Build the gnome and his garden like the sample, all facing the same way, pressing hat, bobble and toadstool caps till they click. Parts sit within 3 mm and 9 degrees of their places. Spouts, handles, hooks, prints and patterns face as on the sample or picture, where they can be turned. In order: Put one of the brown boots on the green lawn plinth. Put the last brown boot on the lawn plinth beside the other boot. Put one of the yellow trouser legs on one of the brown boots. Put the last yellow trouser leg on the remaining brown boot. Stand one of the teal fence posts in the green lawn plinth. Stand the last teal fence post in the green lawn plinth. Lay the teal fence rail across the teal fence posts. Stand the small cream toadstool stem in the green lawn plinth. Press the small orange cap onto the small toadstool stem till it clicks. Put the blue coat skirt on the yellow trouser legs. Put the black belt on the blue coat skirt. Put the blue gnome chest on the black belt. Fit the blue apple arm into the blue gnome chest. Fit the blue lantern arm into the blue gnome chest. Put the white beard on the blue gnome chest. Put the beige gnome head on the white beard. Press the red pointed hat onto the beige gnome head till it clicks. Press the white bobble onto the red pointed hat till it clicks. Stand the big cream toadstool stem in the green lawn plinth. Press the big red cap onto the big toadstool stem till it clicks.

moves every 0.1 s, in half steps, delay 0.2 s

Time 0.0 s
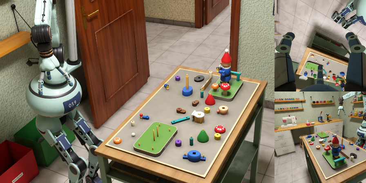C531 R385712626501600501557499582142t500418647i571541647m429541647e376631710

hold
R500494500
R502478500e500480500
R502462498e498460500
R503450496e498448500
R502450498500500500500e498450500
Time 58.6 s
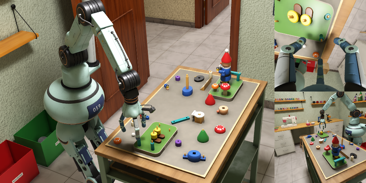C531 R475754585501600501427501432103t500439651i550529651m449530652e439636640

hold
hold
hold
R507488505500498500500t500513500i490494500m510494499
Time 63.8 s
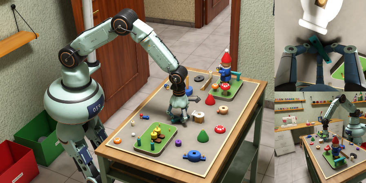C531 R529777632500600501436501423019t500482632i517509633m486507632e473656656

R459418449
R439432427
R427448413
R422460406500508500500
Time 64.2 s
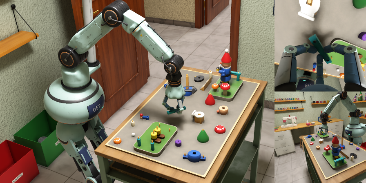C531 R523760624500600501436501423019t500482632i517509633m486507632e464645656

R421472403500530500500t500501500i493496496m504501498
R421478403502554500500
R419488403502572502500
R421498403502578502500
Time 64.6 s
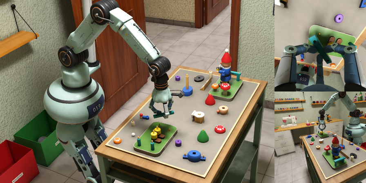C531 R506752604501600502425502434019t500482632i517509633m486507632e453639649

R429518413502572500500
R440534429502562500500
R464544454500544502500
R484544479500526502500
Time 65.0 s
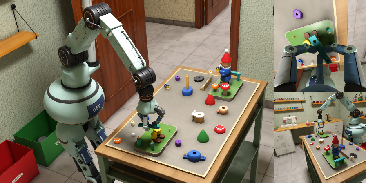C531 R490753584502600504402503482019t500482632i517509633m486507631e446640639

R495528495500512502500
R498510500498504500500
hold
hold
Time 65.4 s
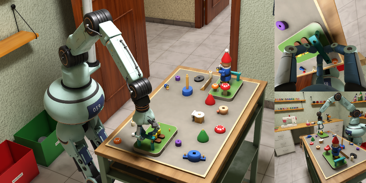C531 R486760580501600504400501501019t500482632i517509633m486507631e446645633

hold
R502504500
R500508500498500498500
R500510500
R500510500
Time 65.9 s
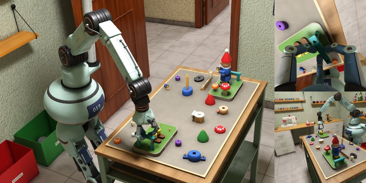C531 R486761580502600503400502501019t500482632i517509633m486507631e446645633

R500512500m504502499
R500512500
R500512500
R500510500t500502499i494497497m504499498
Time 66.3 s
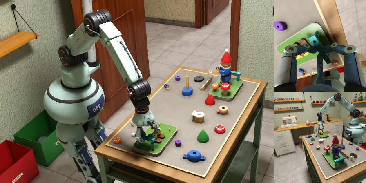C531 R486763580503600502400503501019t500482632i517509633m486507632e446646633

R500510500
R500510500
hold
hold
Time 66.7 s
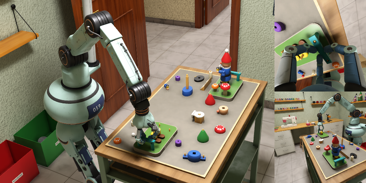C531 R486765580503600502400503501019t500482632i517509633m486506631e447647632

Rt500501499m503501499
R500500500i497498499m501501500
Rt500499500i501500500m499500500
R500498500t500497500i502501500m498501500
Rt500495500i504502500m496503500
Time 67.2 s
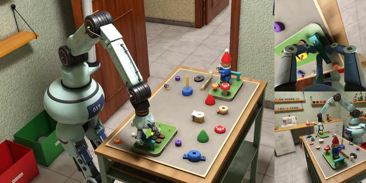C531 R486766580503600502400503501019t500482632i517510633m486506631e447647632

hold
Rm496503500
Ri500501500m497503501
R500496500t500501501i498499500m499502501
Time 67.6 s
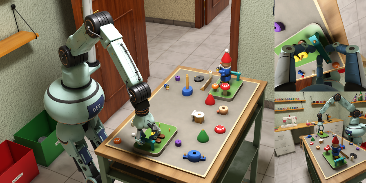C531 R486766580503600502400503501027t500478632i521511633m482508631e447647632

R500474500
R498450502t500494501i505503500m495504501
R488444508t500490501i508505500m492506501
R479456514500498502500
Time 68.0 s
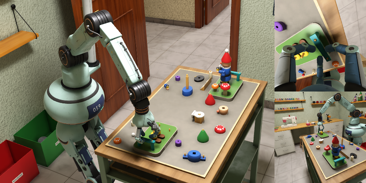C531 R486762580503600502400503501028t500478633i519511633m481510632e446646633

R484476511t500496500
R493492503500500500500t500499499
hold
hold
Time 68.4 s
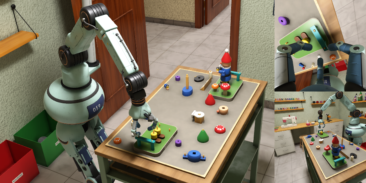C531 R483754582502600502400502500047t500468633i527516633m473516633e442640637

hold
Rt500494506i505503505m494503505
Rt500479514i519511513m481511513
Rt500467514i529517514m471517514
Rt500460507i533519508m468519508
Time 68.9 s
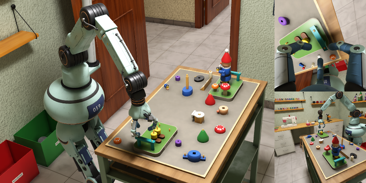C531 R483754582503600502400503500055t500465637i531518637m469518637e442640637

Rt500472501
Rt500484498i514508498m485508498
hold
Ri504502499
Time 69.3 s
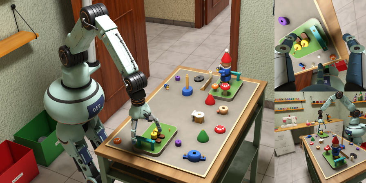C531 R483754582502600502400502500137t500422648i566538648m435538648e442640637

hold
Rt500504501i496498500m504498500
R500494502t500514500i490494500m511494500
R499488504t500512500i490494500
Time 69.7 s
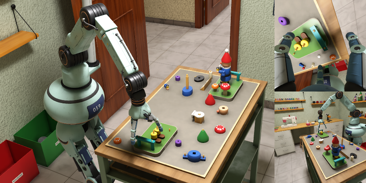C531 R483754582502600502400502500142t500418646i571541647m429541647e442640637

R498486508t500509499i491495499m509495499
R497486514t500505500i491495500m510494500
R494490519t500505500i490494500m510494500
R493492525t500505500i490494500m511494500
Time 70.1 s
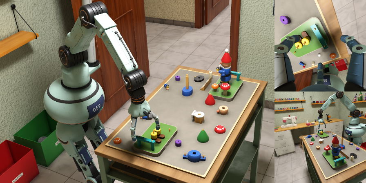C531 R483752583503600502400503500118t500433647i558533647m442533647e441638638

R492496531t500507500i490494500m510494500
R491500535500500502500t500508500i490494500m510494500
R490502541t500508500i490494500m510494500
R490504543t500508500i490494500m510494500
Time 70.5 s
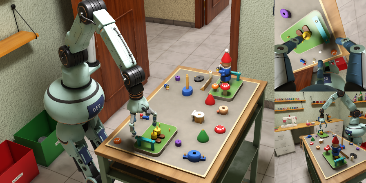C531 R481751589502600502400502500094t500440647i546526647m455526647e440635642

R488506542t500509500i490494500m510494500
R488510542t500509500i489494500m510494500
R488510542t500511500i489494500m511494500
R490510543t500512500i489494500m510494500
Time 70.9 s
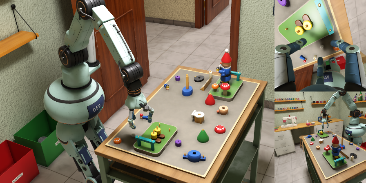C531 R479752598502600501400502500068t500451647i534519647m467519647e439631647

R490510543500500502500t500512500i495497500m505497500
R490512543t500513500i496497500m504498500
R488514540t500507500m502499500
R488514542t500503499i493496498m507496498
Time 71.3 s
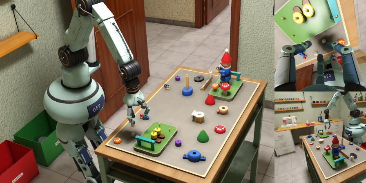C531 R476754607501600501400501500042t500466647i523513647m477513647e438628651

R490514541t500504500i499500500m501500500
R490514539t500504499i496498499m503498499
R490514539t500503500i502501500m498501500
R491514535500500502500i502501500m498501500
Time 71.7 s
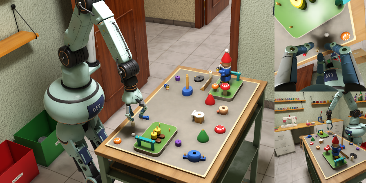C531 R474757616501600501400501500032t500473647i520511646m481511646e437627654

R492514531m498501501
R492514529t500501500
R493514525
R494514521
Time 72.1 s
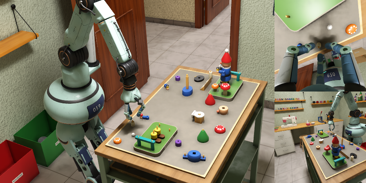C531 R472760623500600500400500500033t500475646i521512646m479512646e438626657

R495514517
R495514513
R498514510
R499512506
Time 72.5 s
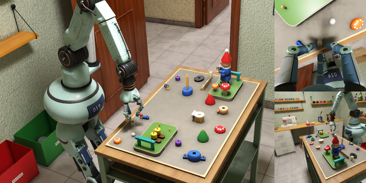C531 R470764628500600500400500500032t500476646i521512646m479512647e439626657

R500508502
hold
hold
hold
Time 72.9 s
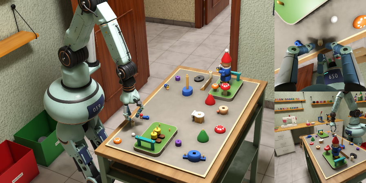C531 R470766629500600501400500500032t500476646i521512646m479512647e440627657

R500518500
R500534498
R500538498
R502534500
R500526502
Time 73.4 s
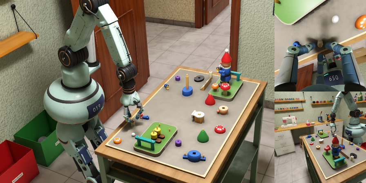C531 R470769629500600501400500500032t500476646i521512646m479512647e442629654

R500520502
R500510500
hold
hold
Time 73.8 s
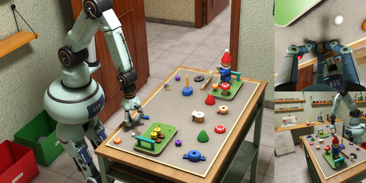C531 R470775629500600501400500500032t500476646i521512646m479512647e446633651

Rt500511500i490495500m511494500
hold
Rt500511500i490494500m507496499
Rt500503499i496497498m505497497
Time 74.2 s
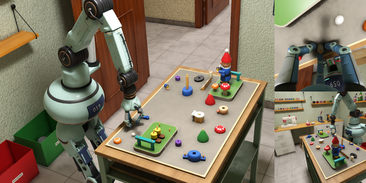C531 R470776629500600501400500500022t500482647i517510647m484510647e446633651

Rt500506496i492495494m510494494
Rt500509494i487492491m515492491
Rm513493492
hold
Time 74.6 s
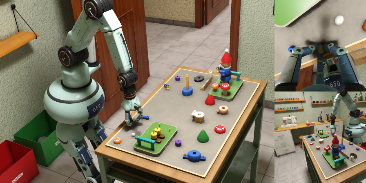C531 R470776629500600501400500500014t500485646i514508646m487507646e446633651

Rm512493494
hold
hold
R504474501
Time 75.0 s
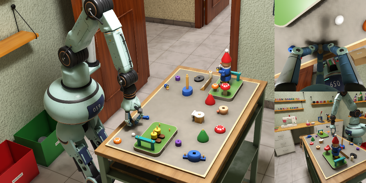C531 R470776629500600501400500500014t500485646i513508646m487507646e446633651

R514448501
R549442501
R583450502
R613464495500502498500
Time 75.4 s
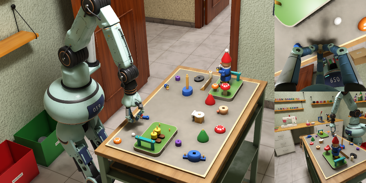C531 R473769629500600500400500500013t500485646i513508646m487507646e444630654

R621476483
R615480453500502498500i489493494m513494493
R598482425
R579492409
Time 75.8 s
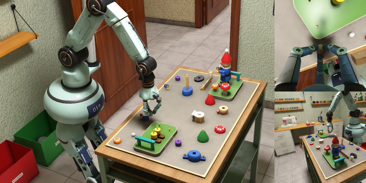C531 R497761626500600500400500501013t500485646i513508646m487507646e449631658

R560504412501502496500
R537522436
R519534463498500498500
R509526485
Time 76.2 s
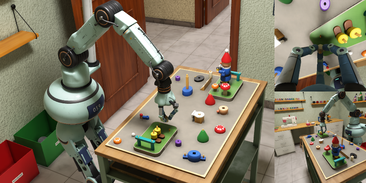C531 R512760608501600502400501502014t500485646i513508646m488507646e457642649

hold
R500500500
hold
R500502500
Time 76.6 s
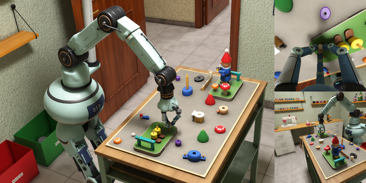C531 R514764605502600501400502502014t500485646i513508646m488507646e460647646

R500506500
R500510500502500500500
R498510500
R498512500
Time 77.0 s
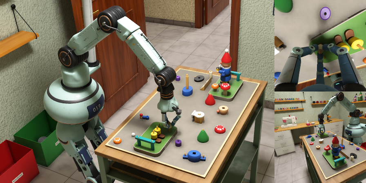C531 R514765605502600501400502502014t500485646i513508646m488507646e460648646

R500512500
R500510500
R500510500
R500512500
